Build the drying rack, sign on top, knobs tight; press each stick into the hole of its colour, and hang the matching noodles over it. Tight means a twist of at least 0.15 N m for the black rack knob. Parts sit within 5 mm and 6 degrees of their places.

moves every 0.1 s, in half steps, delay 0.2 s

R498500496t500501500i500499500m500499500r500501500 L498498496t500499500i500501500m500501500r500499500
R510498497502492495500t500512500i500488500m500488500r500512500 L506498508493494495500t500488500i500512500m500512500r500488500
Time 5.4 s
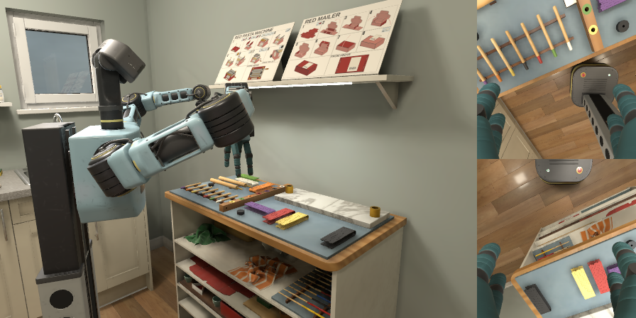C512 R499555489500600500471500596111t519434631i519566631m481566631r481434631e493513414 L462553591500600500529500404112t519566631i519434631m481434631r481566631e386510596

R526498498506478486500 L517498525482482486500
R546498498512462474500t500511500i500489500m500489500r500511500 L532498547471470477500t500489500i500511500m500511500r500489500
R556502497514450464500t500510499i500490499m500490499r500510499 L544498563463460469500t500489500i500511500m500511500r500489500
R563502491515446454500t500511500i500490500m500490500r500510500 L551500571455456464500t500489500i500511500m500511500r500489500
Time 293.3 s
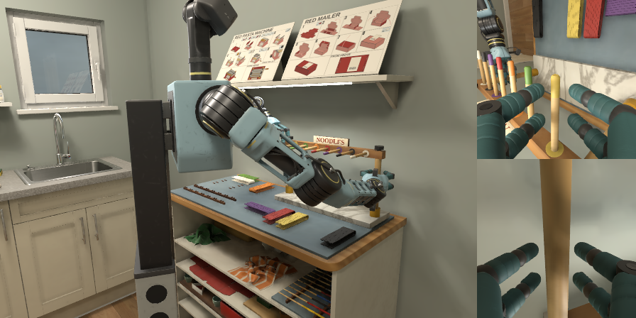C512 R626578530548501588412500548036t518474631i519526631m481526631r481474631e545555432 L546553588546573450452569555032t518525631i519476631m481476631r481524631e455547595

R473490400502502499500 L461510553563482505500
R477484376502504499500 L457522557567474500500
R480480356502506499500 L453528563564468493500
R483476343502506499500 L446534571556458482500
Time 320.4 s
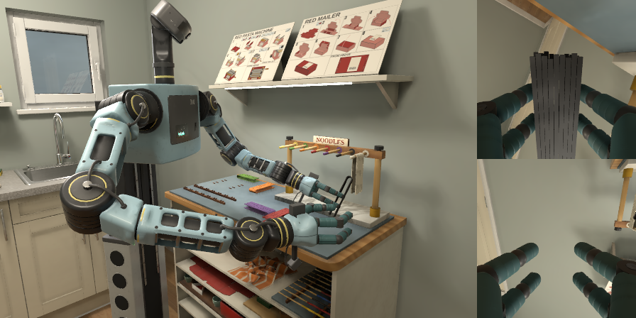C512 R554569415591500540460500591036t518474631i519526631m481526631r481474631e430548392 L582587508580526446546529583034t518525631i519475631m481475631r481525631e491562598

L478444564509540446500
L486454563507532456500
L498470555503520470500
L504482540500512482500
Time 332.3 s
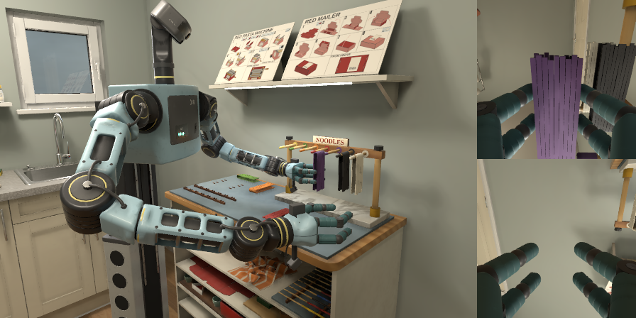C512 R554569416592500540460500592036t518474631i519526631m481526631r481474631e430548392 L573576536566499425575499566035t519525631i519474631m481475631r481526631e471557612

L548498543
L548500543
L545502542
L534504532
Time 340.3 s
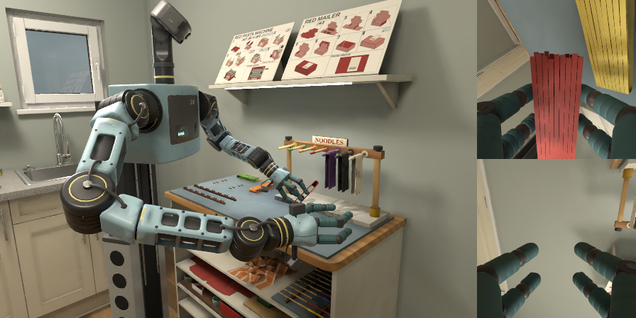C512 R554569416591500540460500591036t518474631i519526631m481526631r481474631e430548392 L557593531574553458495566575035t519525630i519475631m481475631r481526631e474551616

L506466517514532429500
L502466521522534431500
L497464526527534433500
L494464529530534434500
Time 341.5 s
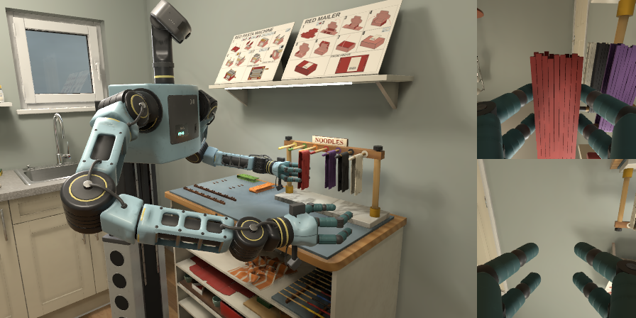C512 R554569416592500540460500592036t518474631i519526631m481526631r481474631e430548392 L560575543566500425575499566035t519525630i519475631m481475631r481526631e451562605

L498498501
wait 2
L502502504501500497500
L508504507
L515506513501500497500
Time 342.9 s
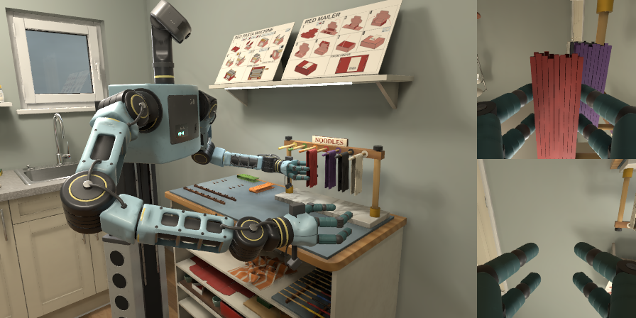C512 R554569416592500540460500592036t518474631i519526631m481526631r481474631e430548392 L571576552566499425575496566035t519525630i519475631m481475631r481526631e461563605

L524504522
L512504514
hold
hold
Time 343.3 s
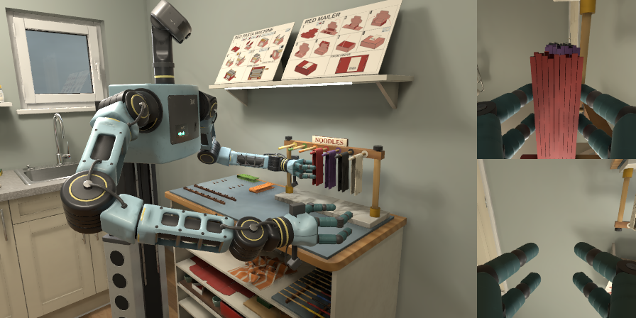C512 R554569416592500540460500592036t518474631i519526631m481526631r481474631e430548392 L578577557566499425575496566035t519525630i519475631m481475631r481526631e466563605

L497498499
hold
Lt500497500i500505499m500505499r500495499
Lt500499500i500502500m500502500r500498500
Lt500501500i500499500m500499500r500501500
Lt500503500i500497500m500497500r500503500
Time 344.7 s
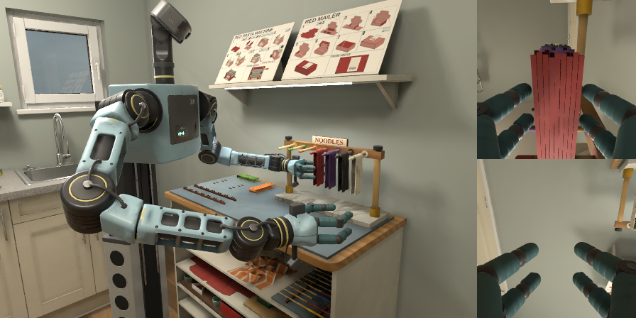C512 R554569416592500540460500592036t518474631i519526631m481526631r481474631e430548392 L578577558566499425575496566051t519534631i519466631m481467631r481534631e466563605

L457504535502506499500i500501500m500501500r500499500
L439512535504518498500t500496499i500506499m500506499r500493499
L422522532507534496500t500500501i500501500m500501500r500499500
L402530528510550493500t500496500i500506500m500506500r500494500
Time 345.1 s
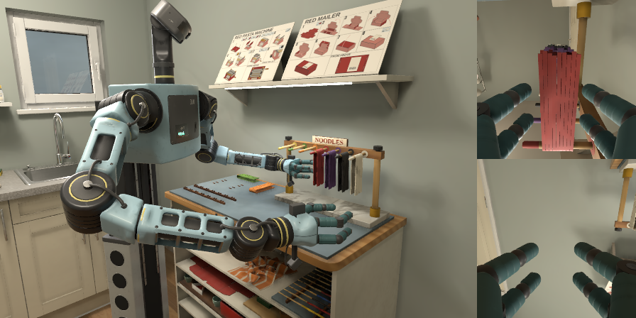C512 R554569416592500540460500592036t518474631i519526631m481526631r481474631e430548392 L571578563563500423577495563050t519533631i519467631m481467631r481533631e461561607

L389532524513564491500t500501501i500498501m500498501r500502501
L385524525516572488500r500502500
L391514527517576485500i500497500m500497500r500503500
L401498533520574481500
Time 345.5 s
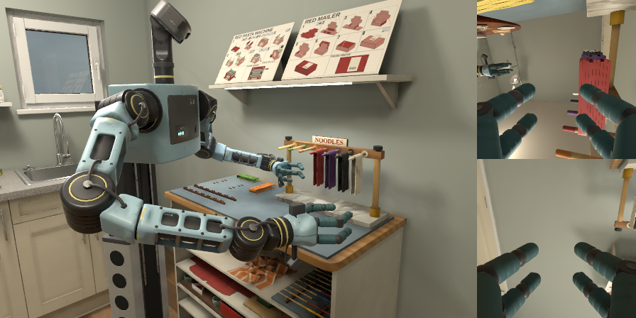C512 R554569416592500540460500592036t518474631i519526631m481526631r481474631e430548392 L552583567535504406593488534047t519532631i519469631m481469631r481531631e461556612

L411486542522572478500
L421474552529568472500
L432464560536562469500
L443456570543552465500
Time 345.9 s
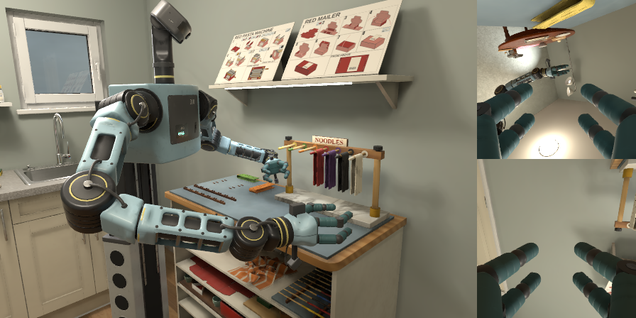C512 R554569416592500540460500592036t518474631i519526631m481526631r481474631e430548392 L536582574495516401596474491049t519533631i519468631m481468631r481533631e467548619

L454452578551542464500
L466454588558530465500
L475456595564520466500
L482462605567508469500
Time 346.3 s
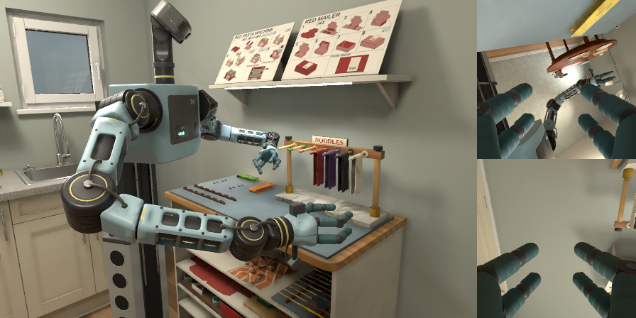C512 R554569416591500540460500591036t518474631i519526631m481526631r481474631e430548392 L527575588477546414583463458049t519533631i519468631m481468631r481533631e464538624

L488466611570498470500
L492476620569486473500
L494486623566480472500
L492510615555478466500
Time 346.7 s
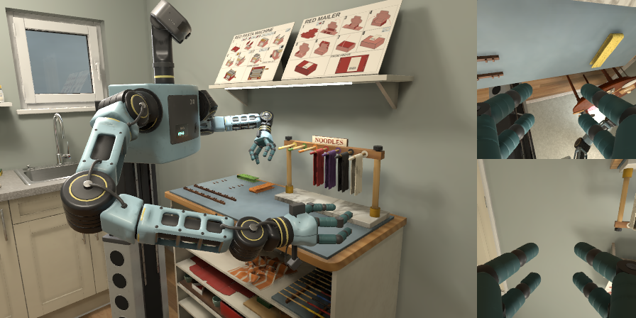C512 R554569416592500540460500592036t518474631i519526631m481526631r481474631e430548392 L525570607488580441576469443049t519533631i519467631m481468631r481533631e456534625

L486534598546484457500e428540466
L479568571536494447500e414570440
L475594548533504444500e416594415
L485612534534512456500e440586418
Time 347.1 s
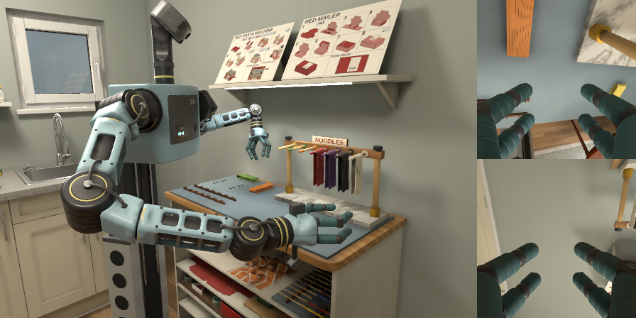C512 R554569416592500540460500592036t518474631i519526631m481526631r481474631e430548392 L523576626514593466575468442049t519533631i519468631m481468631r481533631e444539620

L504620531538514477500e473558446
L528612535539514507500e527518500
L544600541538512532500e573488540
L549580541532510547500
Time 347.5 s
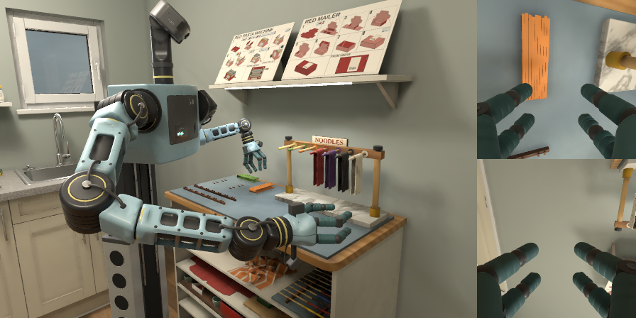C512 R553569416592500540460500592036t518474631i519526631m481526631r481474631e430548392 L523595632528595483565469431049t519533631i519467631m481468631r481533631e439550611

L545558538527506545500
L528532526518502531500
hold
hold
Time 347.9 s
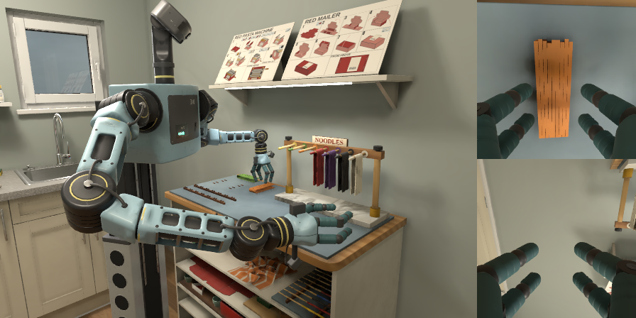C512 R554570416592500540460500592036t518474631i519526631m481526631r481474631e430548392 L531608639502600498566497425049t519533631i519468631m481468631r481533631e456545620

hold
hold
hold
L500500500
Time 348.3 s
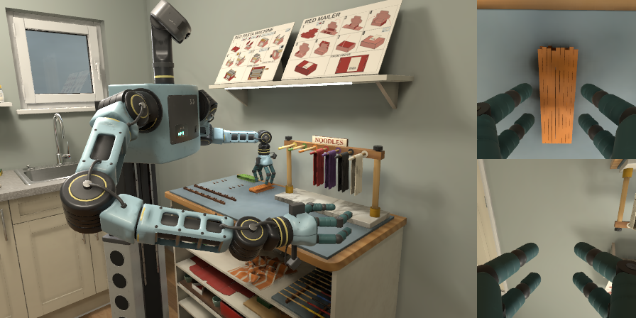C512 R554569416592500540460500592036t518474631i519526631m481526631r481474631e430548392 L531608639500600500566500425049t519533631i519468631m481468631r481533631e457545620

L500500500
hold
hold
L500508500
L500516500
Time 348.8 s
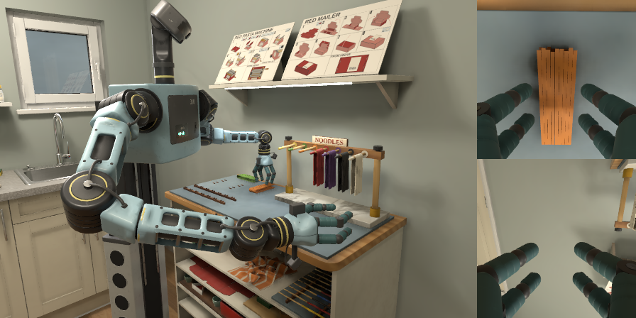C512 R554569416592500540460500592036t518474631i519526631m481526631r481474631e430548392 L531608639500600500566500425049t519533631i519468631m481468631r481533631e457545620

L501526502
L501530502
L498530501
L498526501502500499500t500495500i500505500m500505500r500495500
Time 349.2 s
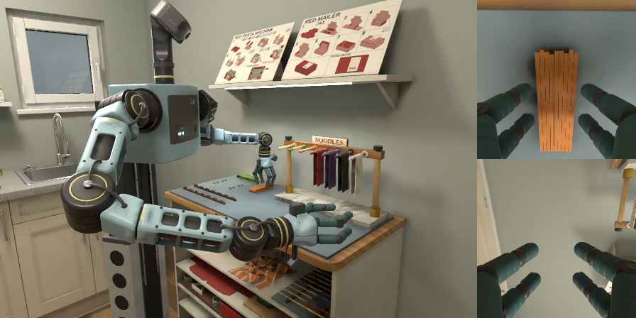C512 R554569416592500540460500592036t518474631i519526631m481526631r481474631e430548392 L532612640500600500566500425049t519533631i519468631m481468631r481533631e459546620

L498516501
Lt500494500i500505500m500505500r500495500
Lt500494500i500505500m500505500r500495500
Lt500494500i500505500m500505500r500495500
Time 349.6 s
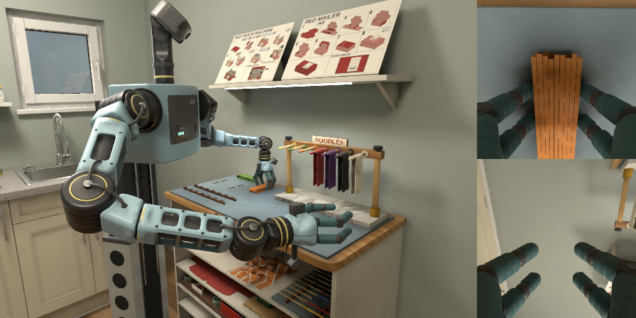C512 R554569416592500540460500592036t518474631i519526631m481526631r481474631e430548392 L532616640500600500566500425041t519528631i519471631m481472631r481529631e459546620

Lt500499500i500501500m500501500r500495500
Lt500497499i500504499m500504499r500496499
Lt500494498i500510498m500509498r500492498
L497496499r500493498
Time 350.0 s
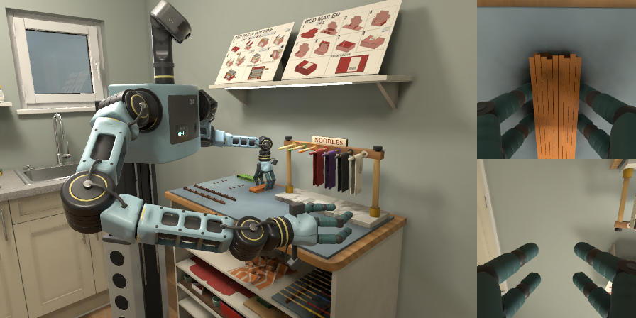C512 R554569416592500540460500592036t518474631i519526631m481526631r481474631e430548392 L532616640500600500566500425038t519526632i519472631m481472631r481526631e459546620

L496482497
L496468493498502496500i500508498
L492458479492502488500
L485458461482504478500
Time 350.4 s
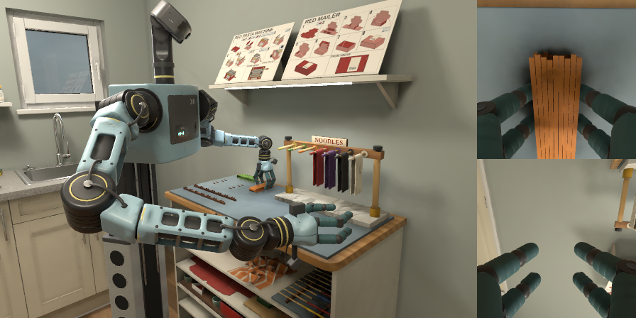C512 R554569416592500540460500592036t518474631i519526631m481526631r481474631e430548392 L532613640501600500566500425034t519524631i519474631m481474631r481525631e458546620

L476466434469508464500e420532459
L469474410458510456500e411544441
L471474392445510456500e420548432
L477472382436510460500
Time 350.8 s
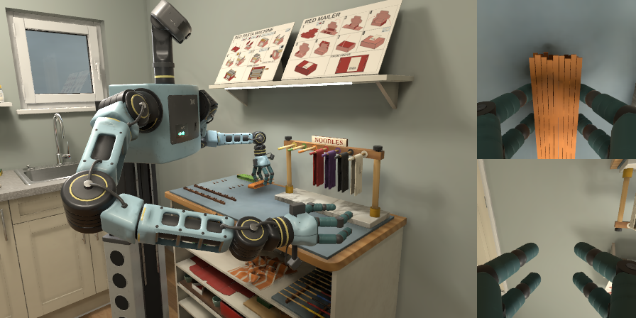C512 R554569416592500540460500592036t518474631i519526631m481526631r481474631e430548392 L529607629519597485561476424034t519524631i519474631m481474631r481525631e446550614

L490466376429510473500
L502460372423508484500
L511456374422504500500
L518452378421500512500
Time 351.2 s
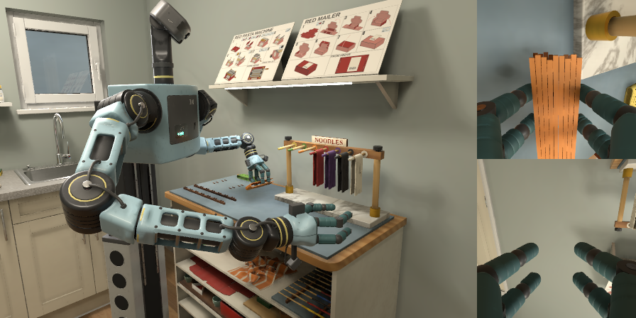C512 R554569416592500540460500592036t518474631i519526631m481526631r481474631e430548392 L527601607534579448549438438034t519524631i519474631m481474631r481525631e439557605

L524452386422494523500
L527452393426490530500
L531454400428484535500e534536470
L532456406432480538500e526536463
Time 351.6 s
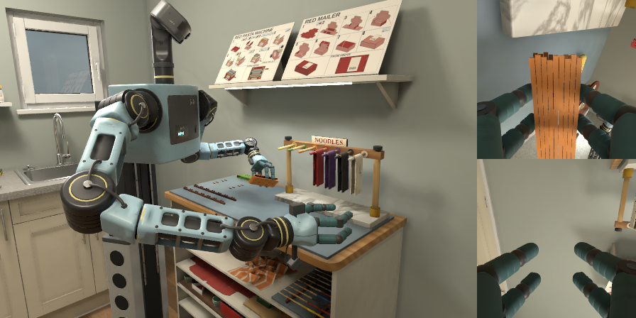C512 R554569416592500540460500592036t518474631i519526631m481526631r481474631e430548392 L531593586529551419558423473034t519524631i519474631m481474631r481525631e444562601

L533460413435474541500e515534454
L534462419437472544500
L534464423440468545500
L534466425442464546500
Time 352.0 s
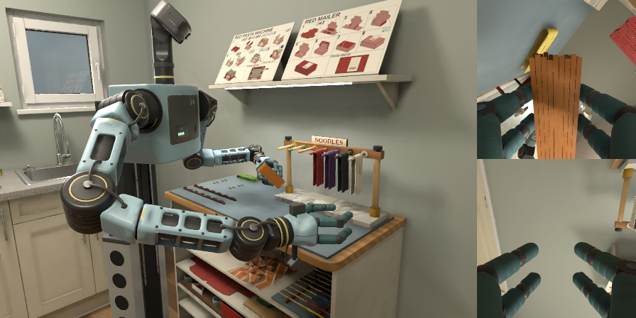C512 R554569416592500540460500592036t518474631i519526631m481526631r481474631e430548392 L537585571533524409576436511034t519524631i519474631m481474631r481525631e447568594

L534470428446460544500
L532470433449458545500
L532474442453458541500
L532478453460462537500
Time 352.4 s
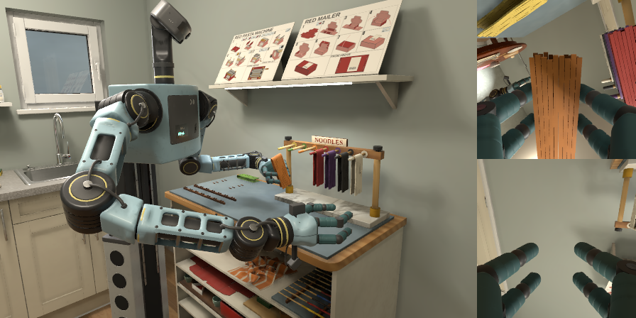C512 R554569416592500540460500592036t518474631i519526631m481526631r481474631e430548392 L544579558550506413583468545034t519524631i519474631m481474631r481525631e443571584

L533484472471470528500
L530490492480480519500e503508474
L519496502
L509498505
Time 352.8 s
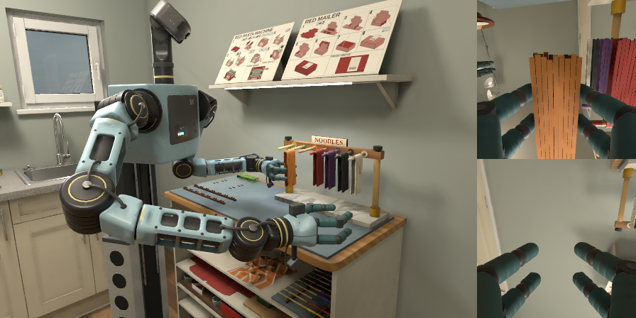C512 R554569415592500540460500592036t518474631i519526631m481526631r481474631e430548392 L550576552565500424576493565034t519524631i519474631m481474631r481525631e440572576

hold
hold
hold
hold
hold
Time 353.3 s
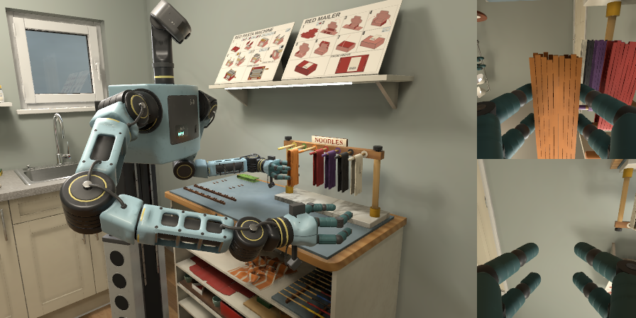C512 R554569416592500540460500592036t518474631i519526631m481526631r481474631e430548392 L552576553566500425575496566034t519524631i519474631m481474631r481525631e441573576

L496500502
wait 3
L503502505
L509504509499500498500
L516504514498500496500
L523502520
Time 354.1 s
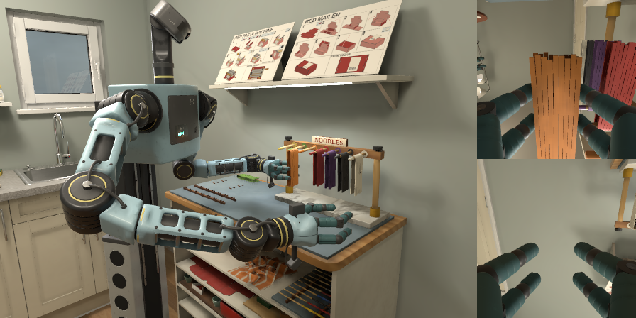C512 R554569415592500540460500592036t518474631i519526631m481526631r481474631e430548392 L552576553566500425575496566034t519524631i519474631m481474631r481525631e442573576

L529500528
L536500533
L542498540
L545496542
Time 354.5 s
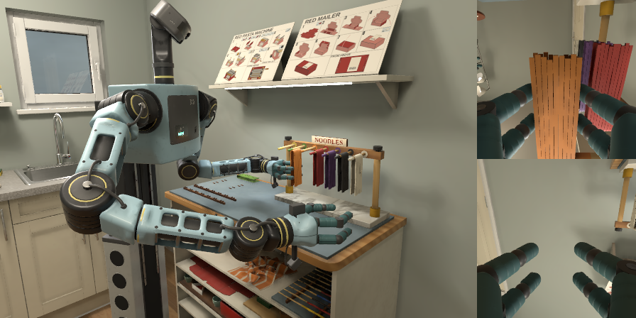C512 R554569415592500540460500592036t518474631i519526631m481526631r481474631e430548392 L557577557566498425575495566034t519524631i519474631m481474631r481525631e447574578

L546496544
L544500541
L536502533
L525504523
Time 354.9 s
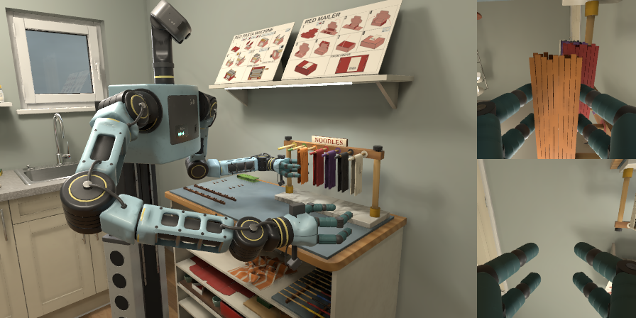C512 R554569416592500540460500592036t518474631i519526631m481526631r481474631e430548392 L565576565566498425575495566034t519524631i519474631m481474631r481525631e456575583

L512502514
L504502507
L499500503
hold
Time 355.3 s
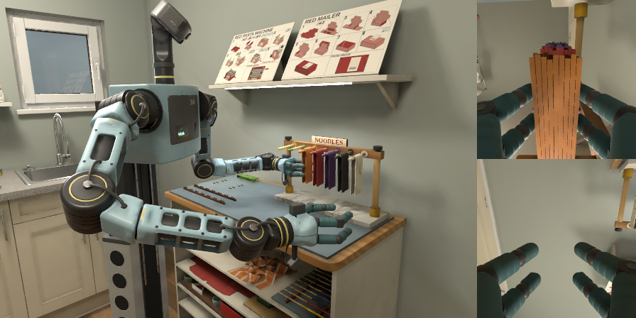C512 R554569416592500540460500592036t518474631i519526631m481526631r481474631e430548392 L569577568566498425575495566034t519524631i519474631m481474631r481525631e460574585

hold
Lt500498499i500504499m500504499r500497499
Lt500501500i500501500m500501500r500501500
Lt500502500i500498500m500498500r500502500
Lt500504500i500496500m500495500r500504500
Lt500508500i500491500m500491500r500508500
Lt500508500i500493500
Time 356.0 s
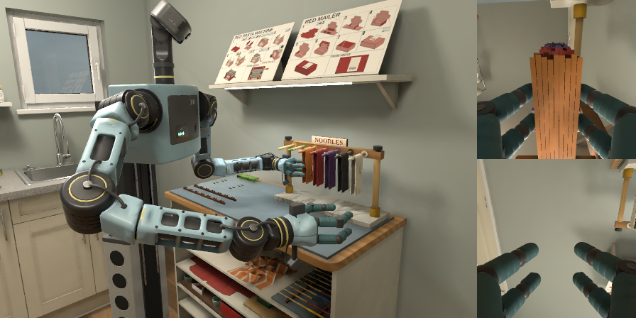C512 R554569416592500540460500592036t518474631i519526631m481526631r481474631e430548392 L569577568566498425575495566038t519527631i519473631m481473631r481527631e460575585

Lt500505500i500496500m500496500r500505500
hold
L494500505
L487500513
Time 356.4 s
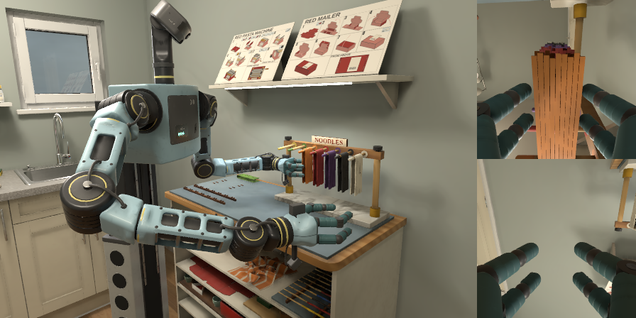C512 R554569416592500540460500592036t518474631i519526631m481526631r481474631e430548392 L569577568566498425575495566052t519534631i519466631m481466631r481534631e460575585

L478500524
L469502533501500502500
L463508534503498510500t500498500i500504500m500504500r500496500
L457518530507496523500t500494499i500509499m500509499r500491499e459486516
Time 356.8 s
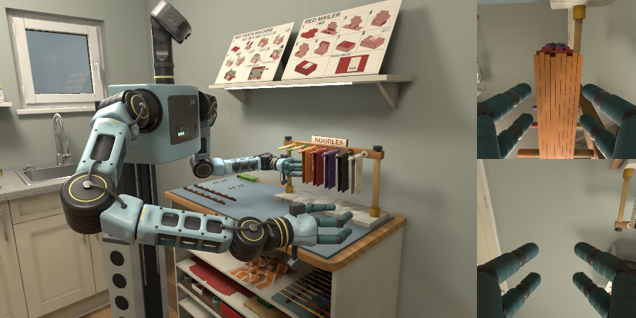C512 R554569416592500540460500592036t518474631i519526631m481526631r481474631e430548392 L566577571566499425575495566052t519534631i519466631m481466631r481534631e458574586

L454530525511490537500t500498500i500503500m500503500r500497500
L450544520515484553500i500498500m500499500r500501500
L446550522515478562500t500502501
L444552527514470564500i500497500
